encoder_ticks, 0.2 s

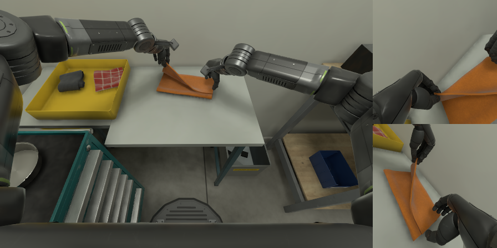R joints 82 34 -91 87 51 -50 47, 605 -105 68, 12 2 -99, 93 34 12, 50, tips 15 14 124, 21 79 126, 4 80 125, -12 80 122, -28 81 110. L joints 102 20 -120 67 77 -33 48, 679 92 106, 13 -3 -99, -95 27 -14, 0, tips 14 -41 125, 22 -53 126, 4 -45 124, -13 -47 122, -28 -49 109. Torso joints 332. Base. Head 0 55. Camera 73 0 532, 56 0 -83, 0 -100 0
2976,2434,1016,3043,2625,1476,2584,50,15,14,124,21,79,126,4,80,125,-12,80,122,-28,81,110,3204,2270,683,2809,2919,1670,2594,0,14,-41,125,22,-53,126,4,-45,124,-13,-47,122,-28,-49,109,332,0,0,2048,2049,2674

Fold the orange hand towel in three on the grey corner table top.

2955,2433,1030,3090,2517,1423,2723,51,15,14,124,21,79,126,4,80,125,-12,80,122,-28,81,110,3204,2270,683,2809,2919,1670,2594,0,17,-60,117,20,-40,121,5,-44,123,-13,-48,122,-27,-49,109,332,0,0,2048,2049,2673
